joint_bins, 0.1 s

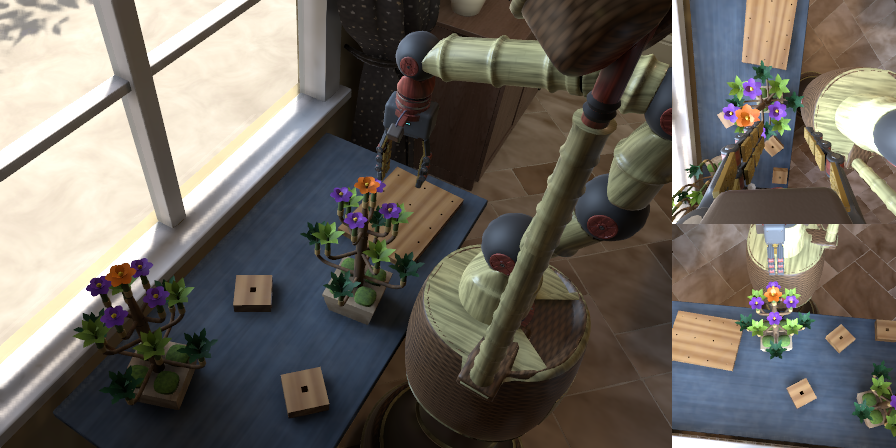R joints -1 -34 18 123 0 73 81, 292 9 535, 0 0 -100, -98 -18 0, 66. Torso joints 248. Base. Camera -83 839 1390, 36 -56 -75, -82 -56 3

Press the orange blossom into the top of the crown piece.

128 128 128 128 128 128 128 127 128 128 128 128
